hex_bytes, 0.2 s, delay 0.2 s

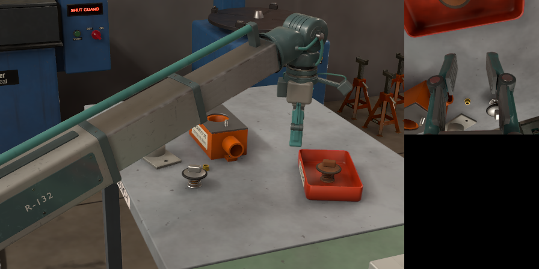R 213 520 1189, 1 100 0, -18 0 -98, 36. Base. Camera 635, 1 40 92, 100 -2 0

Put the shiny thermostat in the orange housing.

5BF8A2802800800800A0A800800800
